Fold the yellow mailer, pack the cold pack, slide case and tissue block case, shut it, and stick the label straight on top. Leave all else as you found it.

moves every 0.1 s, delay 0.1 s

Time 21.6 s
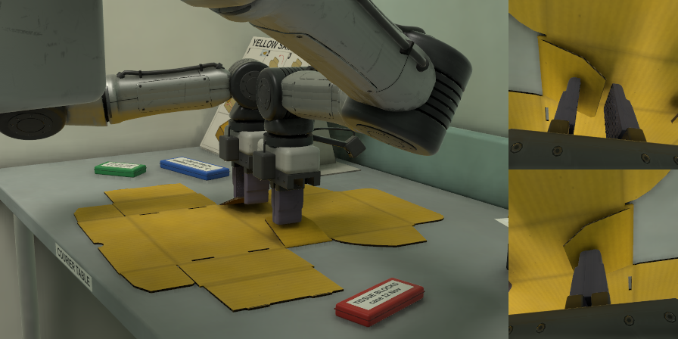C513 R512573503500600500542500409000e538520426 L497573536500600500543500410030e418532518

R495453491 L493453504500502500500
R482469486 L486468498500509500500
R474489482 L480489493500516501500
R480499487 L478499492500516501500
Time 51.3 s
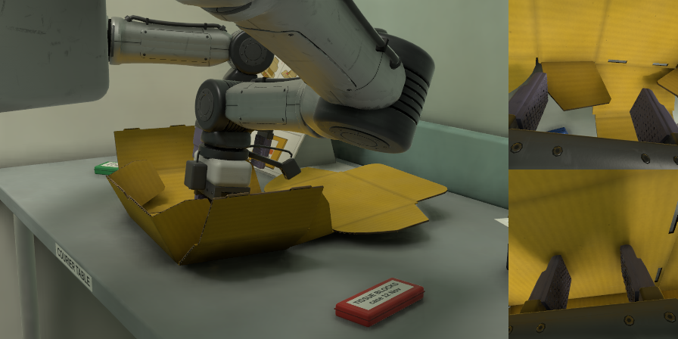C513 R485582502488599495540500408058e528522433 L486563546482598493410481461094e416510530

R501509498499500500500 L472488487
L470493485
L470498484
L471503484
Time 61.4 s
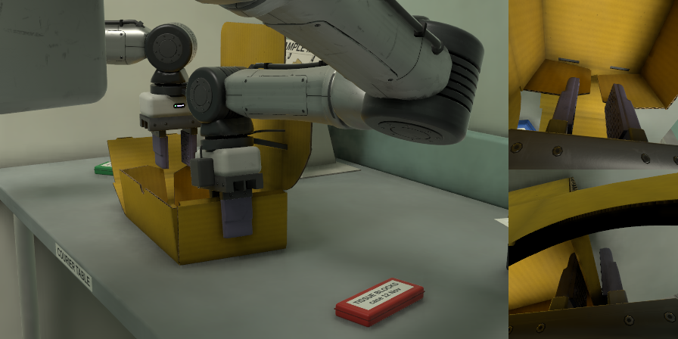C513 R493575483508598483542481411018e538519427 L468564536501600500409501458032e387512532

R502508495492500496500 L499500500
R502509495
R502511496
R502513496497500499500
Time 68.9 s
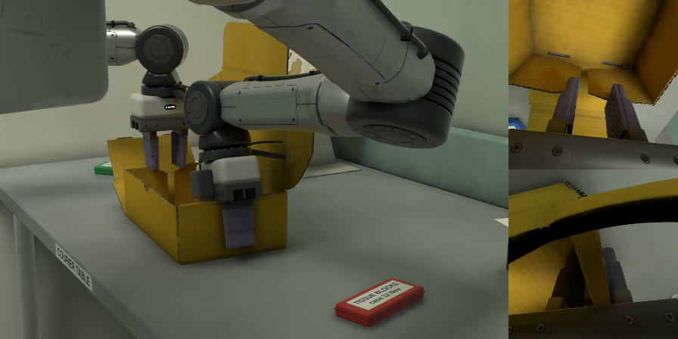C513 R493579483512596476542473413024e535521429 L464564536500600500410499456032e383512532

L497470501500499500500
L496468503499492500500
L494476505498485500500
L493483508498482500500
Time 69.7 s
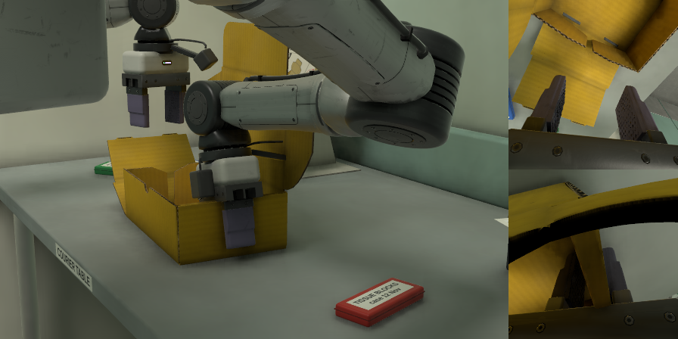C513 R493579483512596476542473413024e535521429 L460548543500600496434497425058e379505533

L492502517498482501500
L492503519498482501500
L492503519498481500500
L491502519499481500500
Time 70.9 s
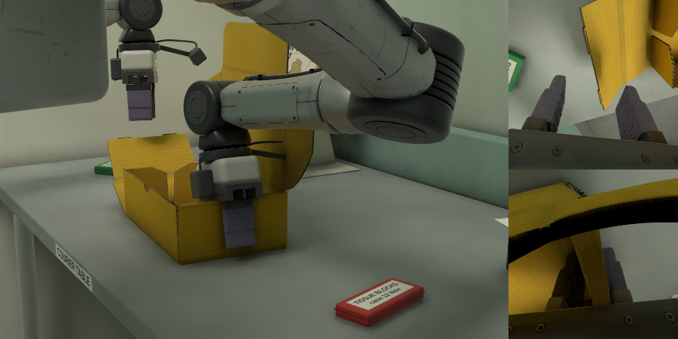C513 R493579483512596476542473413024e535520429 L451551568504599489513488401058e378504533

L492503519499482501500
L492505518499481501500
L492510516498482501500
L492524515498489500500
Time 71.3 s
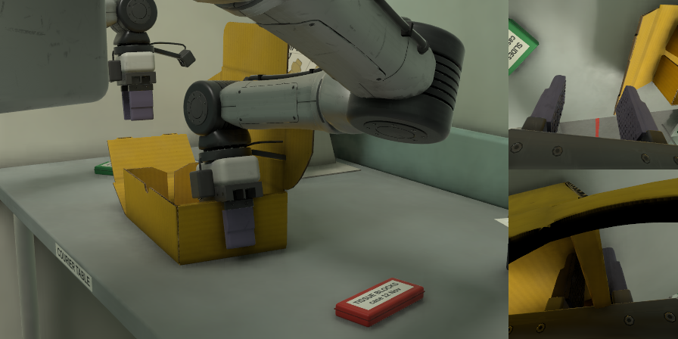C513 R493579483512596476542473413024e535520429 L448553576506599487539486409058e379505533

L492538515499495499500
L494542509
L498536502500500500500
L499522499
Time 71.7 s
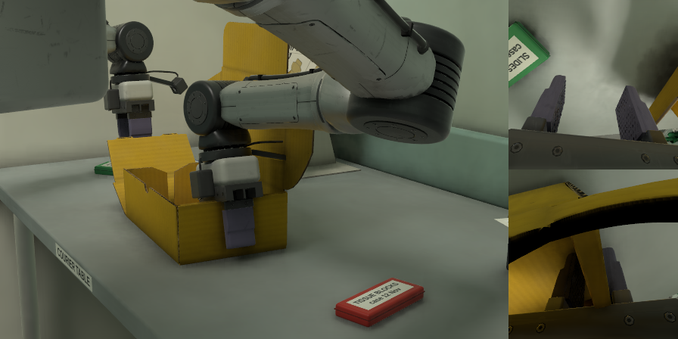C513 R493579483512596476542473413024e535520429 L446570580507599486543484411058e383511532

hold
hold
hold
L505495487
L510489476
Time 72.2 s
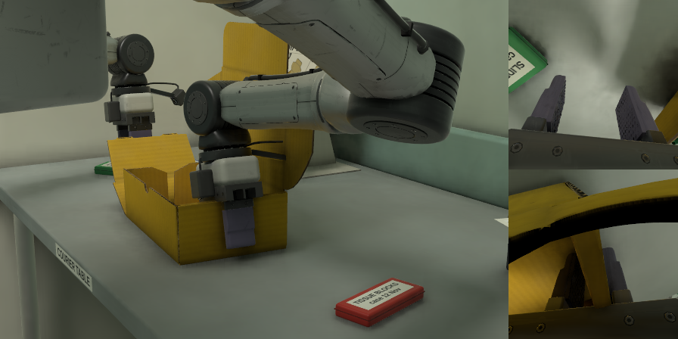C513 R493579483512596476542473413024e535520429 L447570579507599486543485411058e383512532

L511481474
L510475477499500500500
L511473476498500499500
L512477473496500498500e495492502
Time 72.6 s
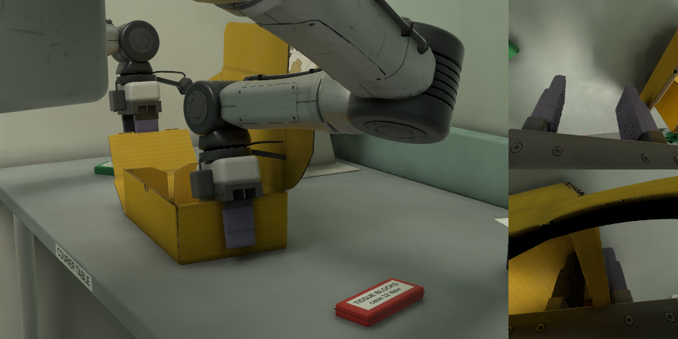C513 R493579483512596476542473413024e535520429 L452560568508599486543484411058e379510532

L513481470495500498500
L514485468494500498500
L515489466495500498500
L516494465496500498500
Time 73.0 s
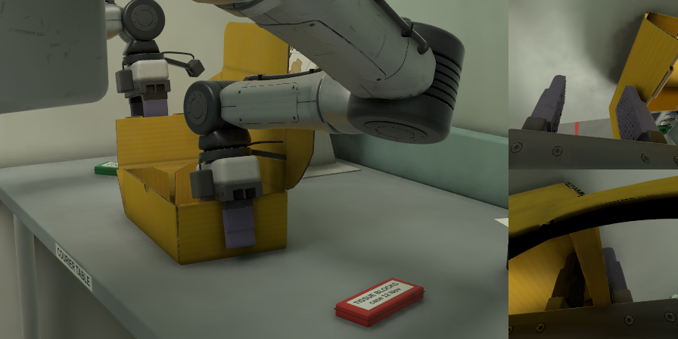C513 R493579483512596476542473413024e535520429 L458554557510597480542477412058e378509532

L516498465
L515502466
L513507470
L512512474
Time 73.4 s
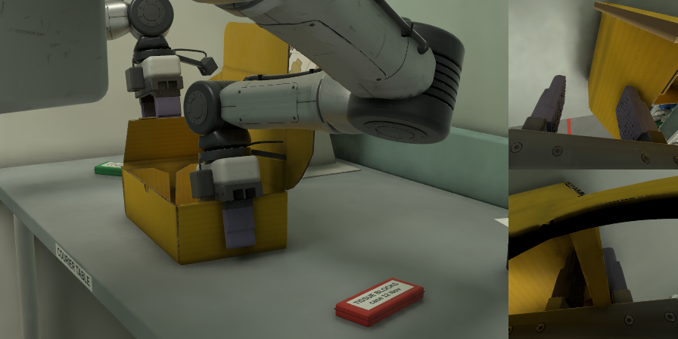C513 R493579483512596476542473413024e535520429 L464553542512597477542475413058e380512531

L509518479
L505522485502501501500
L502524491506501503500
L500522496510500505500
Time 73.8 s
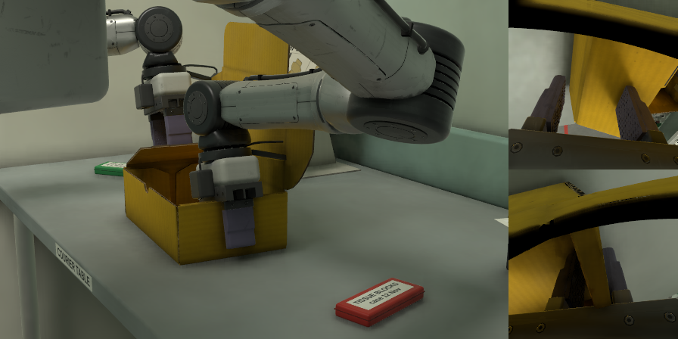C513 R493579483512596476542473413024e535520429 L468560535511597479542477412058e383516530

L498519501511500506500
L497514503511500506500
L497508502507500504500
hold
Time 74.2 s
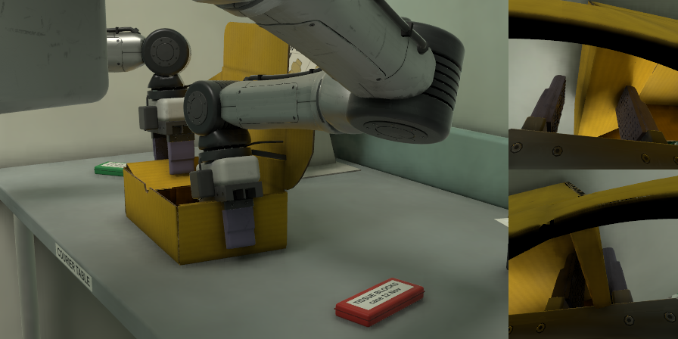C513 R493579483512596476542473413024e535520429 L468567535503600494543493410058e385517530

hold
hold
R500510496 L500505497503500501460
R500506496 L500510495506500503460
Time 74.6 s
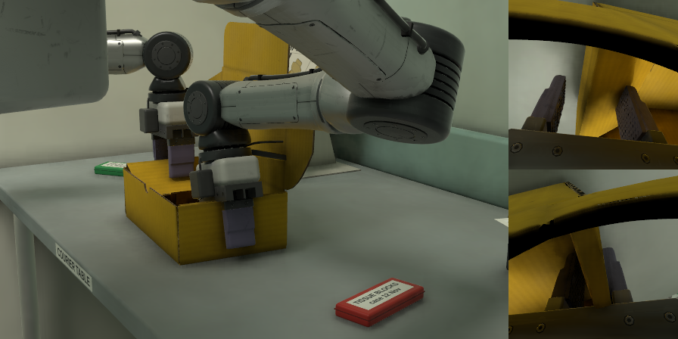C513 R493579483512596476542473413024e535520429 L468567535503600495543495410058e385517530

R500504496 L499515498508501504460
R500503496 L496518504508500504462
L495518507510500505500
L495515508512500506500
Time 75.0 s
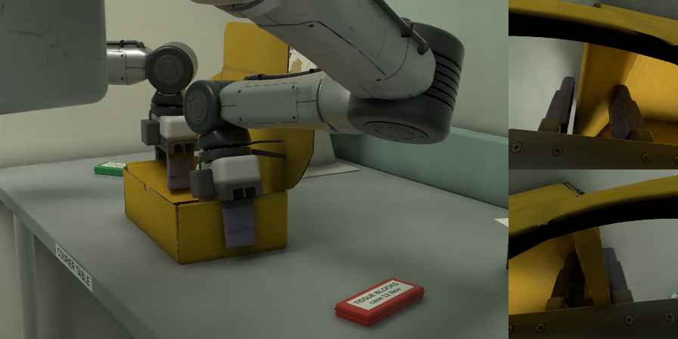C513 R493579482512596475542473413024e535520429 L467573536497600506543507410032e388520529

R500503497 L495513509513500507500e508499501
L495513509513500507500
R500503497499500500500 L496512506509500505500
L496511504
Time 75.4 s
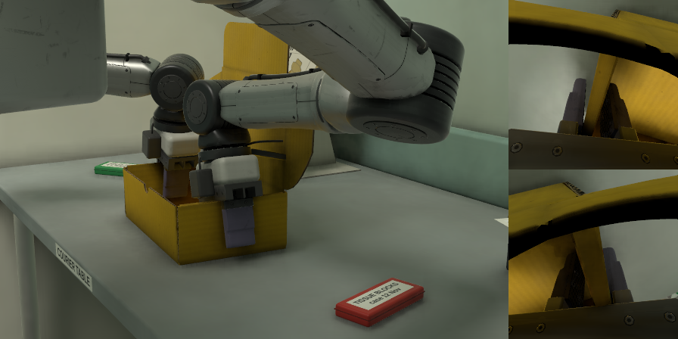C513 R493579483512596475542473413024e535519429 L466576538490597523542525413021e390519529

L496514504
L496517503
L496518503
L496519503
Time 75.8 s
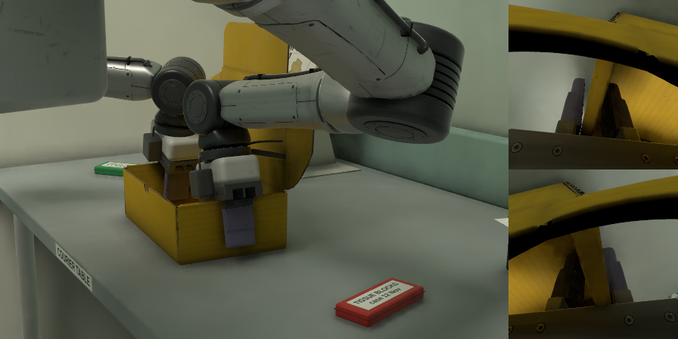C513 R493579483512596475542473413024e535520429 L467577538490597522542524412022e390520529

L495517503
hold
hold
hold
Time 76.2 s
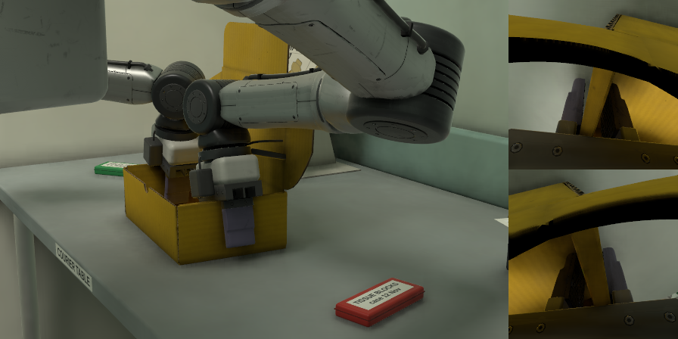C513 R493579483512596475542473413024e535520429 L467578539490597522542524412021e391520529

L495515502503500502509
L495517502
L495518503
hold
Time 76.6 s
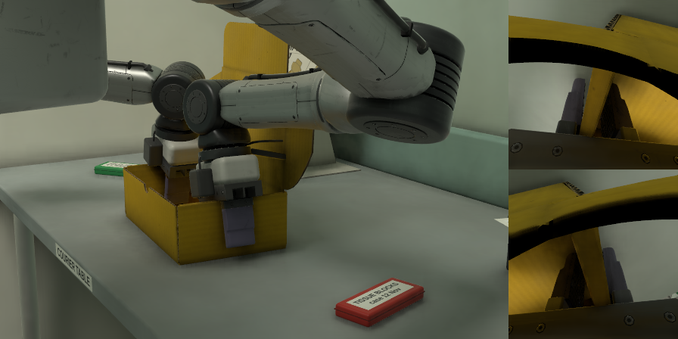C513 R493579483512596475542473413024e535520429 L467578539490597522542524412021e391520529

L495517502503500502500
hold
L495515502
hold
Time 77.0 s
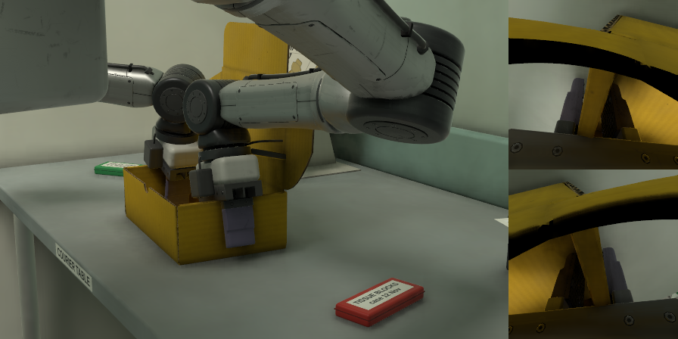C513 R493579483512596475542473413024e535520429 L467579539489597524542526413023e391521529

hold
hold
hold
hold
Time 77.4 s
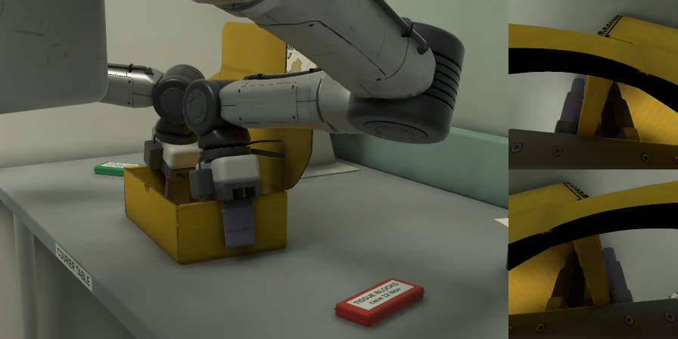C513 R493579483512596475542473413024e535520429 L467579539489597524542526413023e391521529

hold
L495513502
R500501499 L497507501501500501500
R500500501 L498502500500500500500
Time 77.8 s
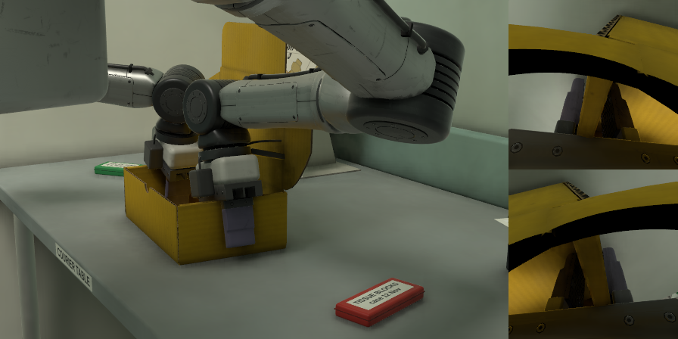C513 R493579483512596475542473413024e535520429 L467579539489597524542526413022e391521529

R500499501 L499500500
R501498501 L500499500
R507498501499499500500 L505499499501500500500
R516499501499497500500 L512500498501498500500
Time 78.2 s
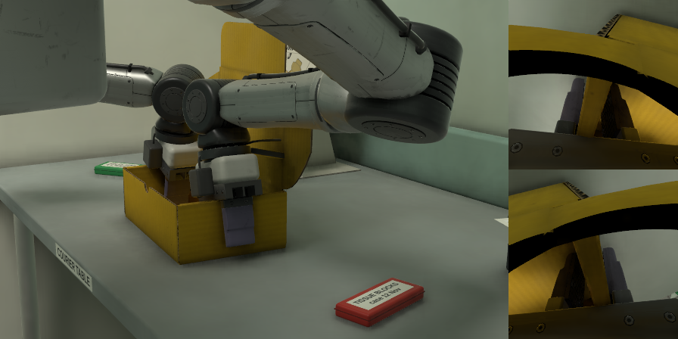C513 R494578483512596475542472414024e536519429 L467579539489597523543525413022e392521529

R526500501500496500500 L519500497501497500500
R533500501500495500500 L523500495501496500500
R536500502499494500500 L525500495501495500500
R536500502499494500500 L525500495501495500500
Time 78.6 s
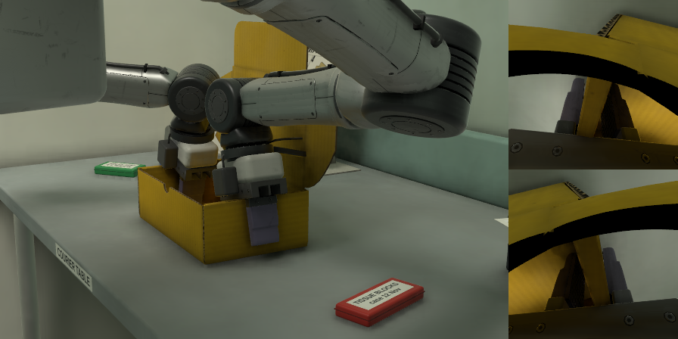C513 R505578483514596476548472417024e541517426 L475579537488597522548525416022e401523527

R536500502500494500500 L525500495502495500500
R536500502500494500500 L525500494502495500500
R536500502499494500500 L526501494501495500500
R536500503499494500500e510490494 L526500495501495500500
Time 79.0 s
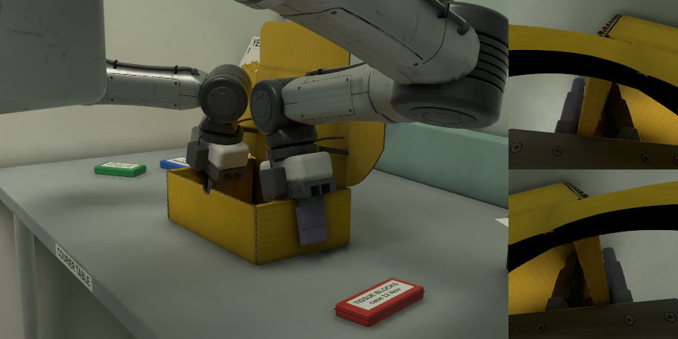C513 R523578484516596477556472422024e546514421 L487579534485597521556525421022e412525525

R535500503499494500500e509490495 L526500495501495500500
R536500502500494500500 L526500494501495500500
R535500502500495500500 L525500493502495500500
R533500502499495499500 L524500494502495500500
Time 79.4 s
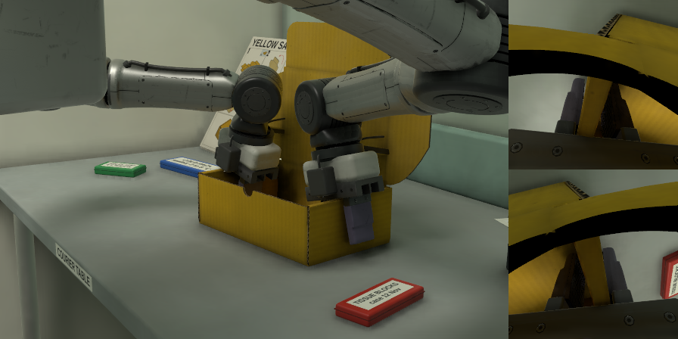C513 R536578485517596479562473427024e550511419 L496579532484597519562525426022e424525521

R528500503499495499500 L520500496501496500500
R521500502500496500500 L515500497501497500500
R511501501 L508501498
R503502500 L503503499
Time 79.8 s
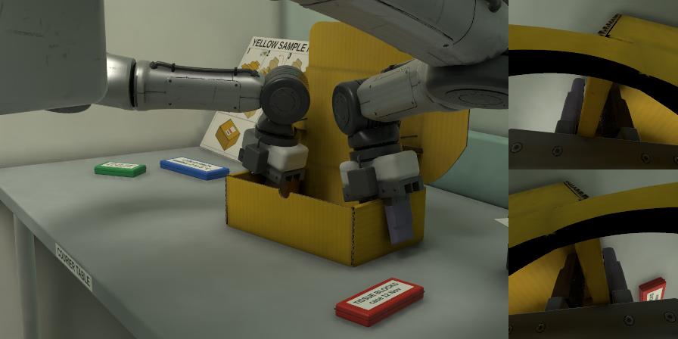C513 R547578485519596480567473431024e552510418 L504579530483597519567525430022e431525518

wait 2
R499502500
hold
R499502500499500499526 L499502500502501500528
R499503500 L499503500
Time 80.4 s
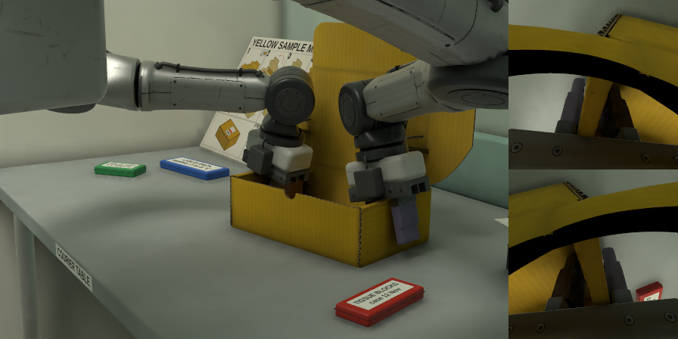C513 R548578485519596480567472431024e551510418 L505579530483597518567525430022e431525517

R498503500500500500500 L499503500501500500500
R497498500502500503500 L499497499499500498500e496497504
R496491500505501506500 L499491497496500495500
R497485500508501507500 L499485497493501493500
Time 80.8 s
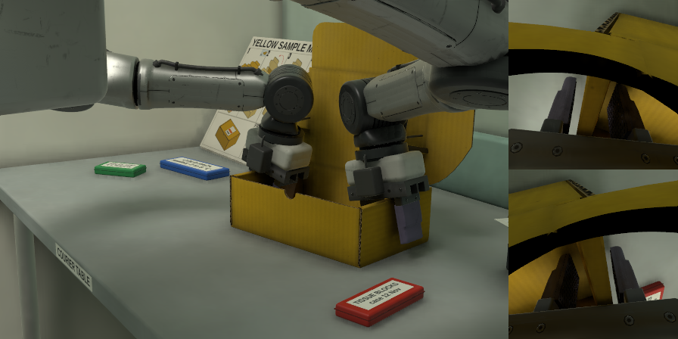C513 R547577486515598484568478430047e553510416 L504577530486598515568521429047e430525519

R498481502509500509500 L501480497491501491500
R499473502509500509500e514489485 L502471499491500491500
R497466501508500507500e514484486 L500463499492499493500
R490463499505497505500 L488464501495498495500
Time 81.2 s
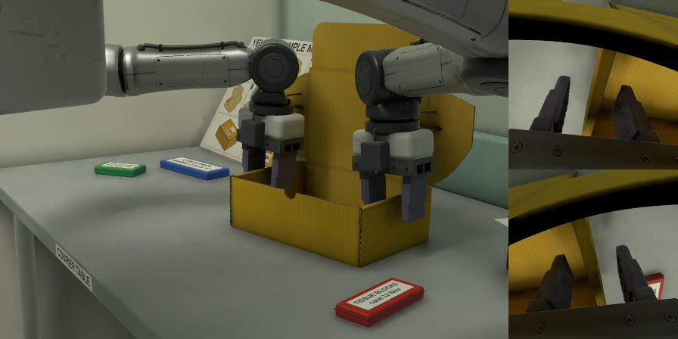C513 R546566486504600497569495428050e559505409 L505565529498600503569504428050e424522523

R480465496503494504500 L473471502497497497500
R467474492501491502500 L458482504499496499500
R459484490500488501500 L450491504499495500500
R462489490500488500500 L447496504499495501500
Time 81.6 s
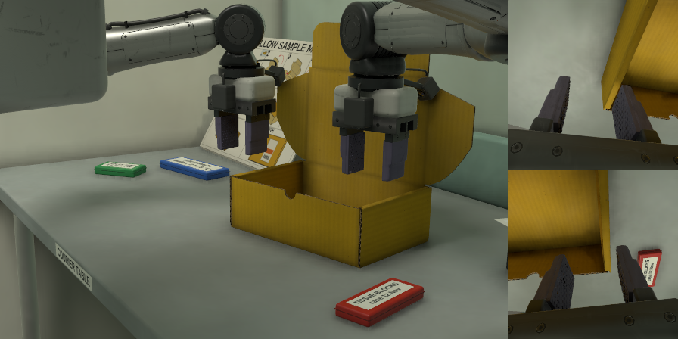C513 R533554483500600500578500437050e561501407 L489556530501600500573500432050e408521527

R470491493500491500500 L447496505500495501500
R484495496499495500500 L448495505500494501500
R494499499 L448495505500494500500
L448496504500494500500
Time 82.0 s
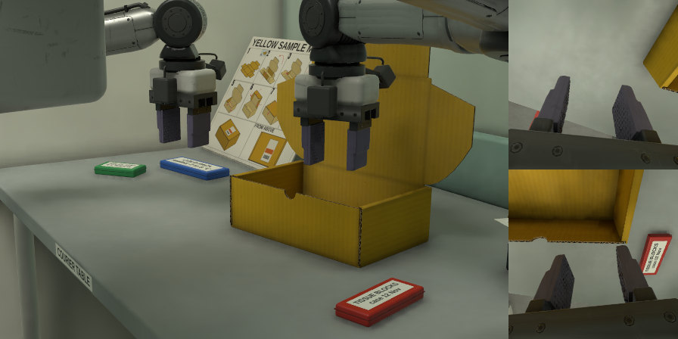C513 R525551481501600499583499444050e560501408 L467554532501600501578500438050e386519529

L449496504499495501500e449484498
L455496504499495501500
L464496504500496500500
L480498502500498500500
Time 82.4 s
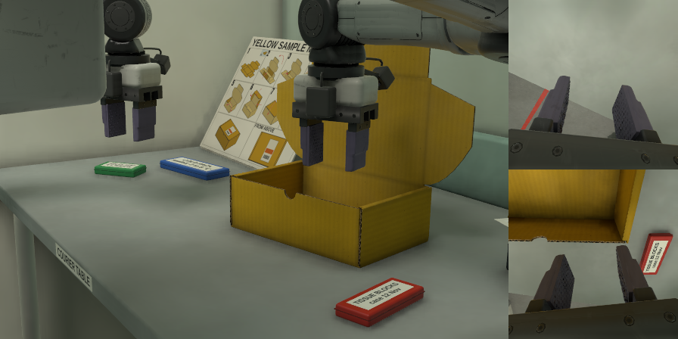C513 R525551482500600499583499444050e560501408 L448552534501600501583500444050e366512528

hold
hold
R501500500 L501500500
hold
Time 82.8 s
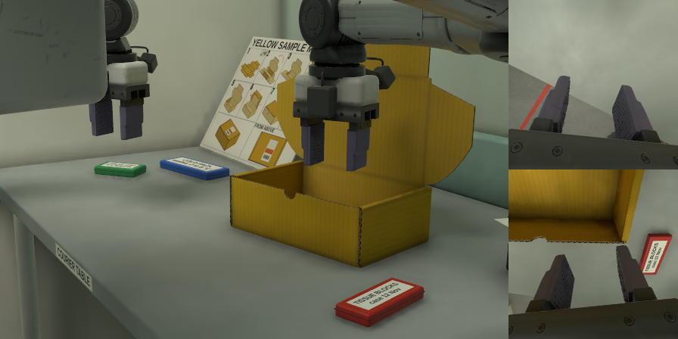C513 R525551481500600499583499444050e560501408 L446552534500600500583500444050e365512527

hold
hold
L501500501
hold
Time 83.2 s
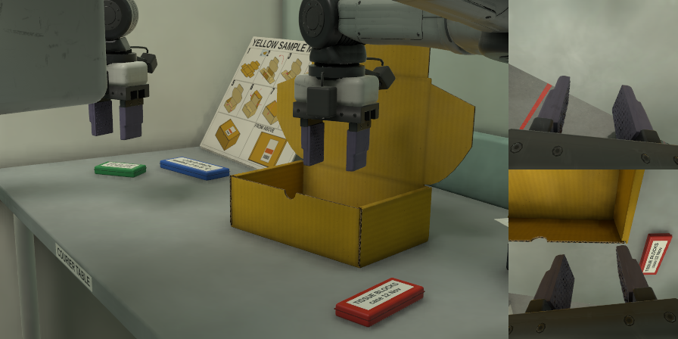C513 R525552481500600499583499444050e560501408 L446552534500600500583500444050e365512527

hold
hold
B501500495
B504499481
B509498463
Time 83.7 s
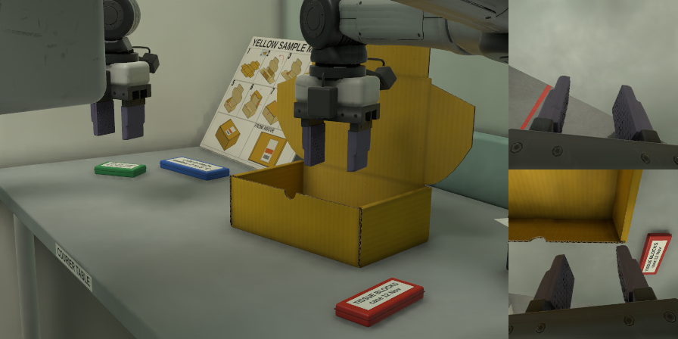C513 R527552480500600499582499443050e561501406 L449552534500600500582500442050e368512529

B512497448
B513496442
B513497446
B510499459
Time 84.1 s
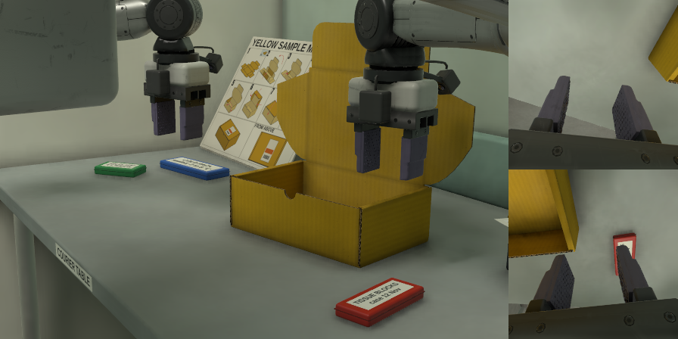C513 R546551464500600499570499429050e566501388 L479552532500600500570500429050e395512540

B505500478
hold
hold
hold
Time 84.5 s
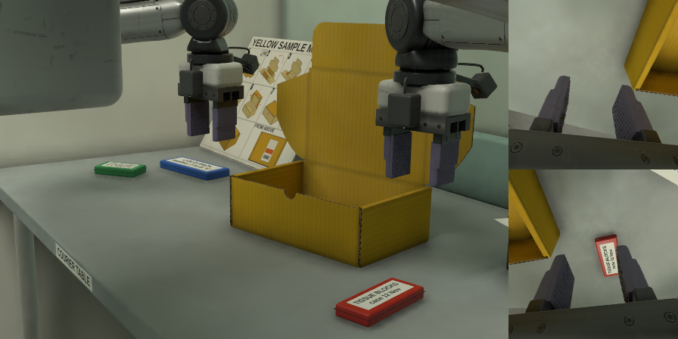C513 R547552463500600499569499428050e566501384 L482552531500600500569500427050e401512542

hold
R500500499500500500531 L500500502500501500540
R493503491500499500500 L497503510500506500540
R487506480 L494507519500512500540
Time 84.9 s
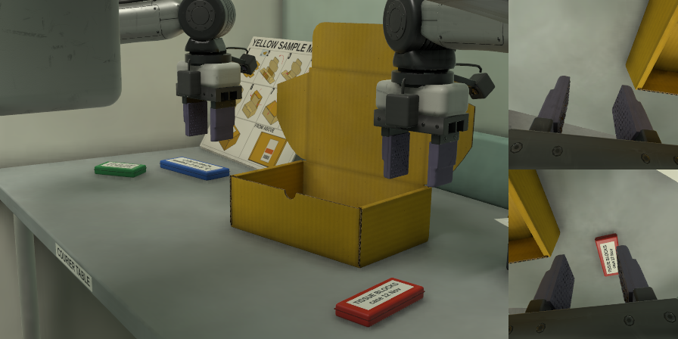C513 R546552461500600499569499428056e566501382 L482552533500600500566500425050e401511542

R481508472500498500500 L493510529500516500540
R479511468501497500500 L493511535500518500540
R479518469 L493509535500519500540
R482526472500498501500 L493507531500520500540
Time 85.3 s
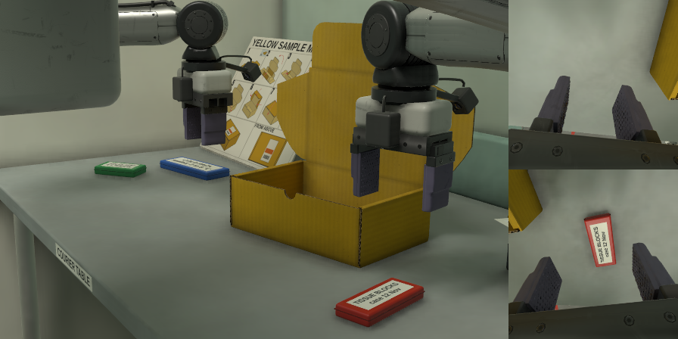C513 R537559447500600500572500430081e567505373 L478557548500600500541500409051e397509543

R487534481 L495506528500520500540
R493538489e495517493 L496506528501520500538
R497534496 L495506529501520500500
R500526499 L495506530500519500500
